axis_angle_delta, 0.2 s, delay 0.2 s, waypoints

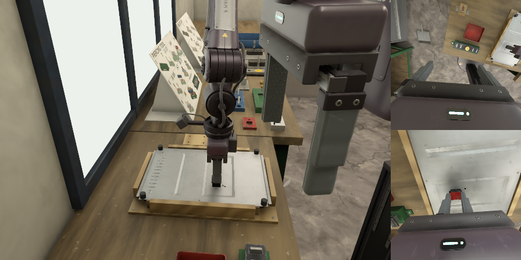R 397 -64 915, 0 0 -100, -17 -99 0, 24. L 389 324 1248, 0 0 -100, 0 -100 0, 110. Base. Camera 494 560 1391, -6 -87 -48, -100 7 -1

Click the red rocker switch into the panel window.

right position: 0.0 0.0 -1.1; gripper: 0.0
left position: 0.0 0.0 0.0; rotation: 0.75 -0.66 0.00 0.1
base: 0.1 0.1 0.0
